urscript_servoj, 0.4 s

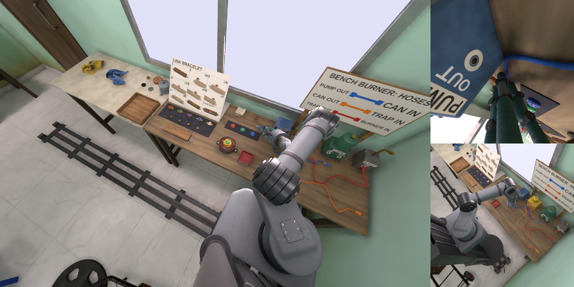R joints -41 57 85 100 -37 -68 104, 648 184 22, 60 55 -57, -43 -38 -82, 19. Torso joints 858. Base. Head 28 62. Camera -3 199 873, 42 22 -88, 47 -88 0
servoj([-0.7210, 0.9992, 1.4805, 1.7526, -0.6433, -1.1855, 1.8077])
rq_move(217)
set_torso([0.858])
set_base([0.000, 0.000, 0.0000])
set_head([0.4879, 1.0762])

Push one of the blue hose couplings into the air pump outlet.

servoj([-0.7181, 0.9967, 1.4883, 1.7456, -0.6440, -1.1857, 1.8073])
rq_move(254)
set_base([0.000, 0.000, 0.0002])
set_head([0.4909, 1.0762])
